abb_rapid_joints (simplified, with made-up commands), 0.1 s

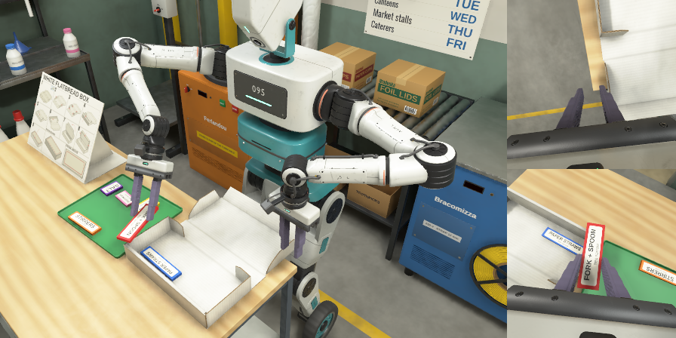R joints 106 40 -120 116 -120 51 68, 522 -123 929, 49 19 -85, 36 -93 0, 43. L joints 101 71 -108 132 87 -81 -121, 332 281 921, 0 0 -100, -2 -100 0, 35. Torso joints 385. Base. Camera 988 764 1784, -59 -55 -59, -68 74 -2
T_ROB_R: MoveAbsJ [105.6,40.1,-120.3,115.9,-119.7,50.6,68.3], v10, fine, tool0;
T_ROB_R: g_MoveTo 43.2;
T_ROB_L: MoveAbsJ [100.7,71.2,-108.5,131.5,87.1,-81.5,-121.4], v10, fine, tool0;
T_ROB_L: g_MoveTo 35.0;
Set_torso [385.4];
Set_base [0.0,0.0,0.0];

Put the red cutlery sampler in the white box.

T_ROB_R: MoveAbsJ [105.1,33.4,-119.3,108.0,-108.5,41.4,46.9], v400, fine, tool0;
T_ROB_R: g_MoveTo 34.5;
T_ROB_L: MoveAbsJ [100.8,71.2,-108.4,131.5,87.3,-81.5,-121.4], v10, fine, tool0;
Set_base [0.1,0.0,0.0];
